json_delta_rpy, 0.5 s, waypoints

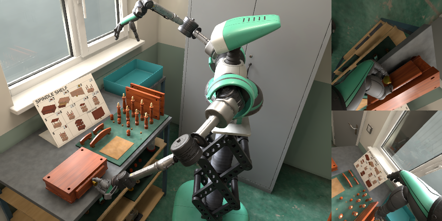R 556 -169 571, 0 0 -100, 100 0 0, 96, tips 15 -12 123, 21 106 124, 4 106 125, -13 107 122, -28 104 102. L 596 380 49, 92 -38 -7, 7 -3 100, 13, tips 15 -28 123, 17 -67 125, 7 -45 69, -10 -42 62, -22 -41 55. Base. Camera 163 1240 1112, 10 -82 -57, -99 -14 3

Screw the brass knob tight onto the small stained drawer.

{"right": {"position": {"x": 0.1, "y": 0.0, "z": -0.1}}, "left": {"position": {"x": 0.3, "y": 0.0, "z": 0.0}, "grip": 0.00, "thumb": {"thumb_x": -0.4, "thumb_y": -16.2, "thumb_z": -3.1}, "index": {"index_x": 1.0, "index_y": 18.2, "index_z": -4.0}, "middle": {"middle_x": 0.0, "middle_y": 0.0, "middle_z": 0.1}, "ring": {"ring_x": 0.0, "ring_y": 0.0, "ring_z": -0.3}, "little": {"little_x": 0.2, "little_y": 0.0, "little_z": 0.0}}}
